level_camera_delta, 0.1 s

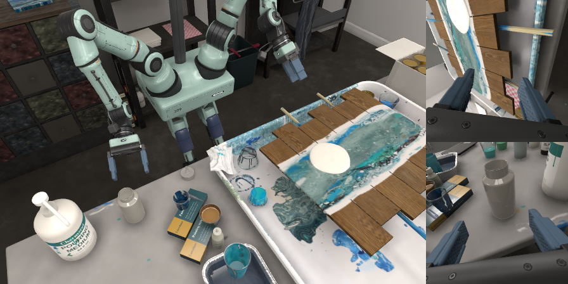R -307 767 595, 24 41 -88, -97 0 -26, 94. L 282 638 914, 47 71 -53, -12 64 76, 68. Camera 853, -3 73 69, 100 4 0

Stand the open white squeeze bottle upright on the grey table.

R497495523510496503501 L500500500
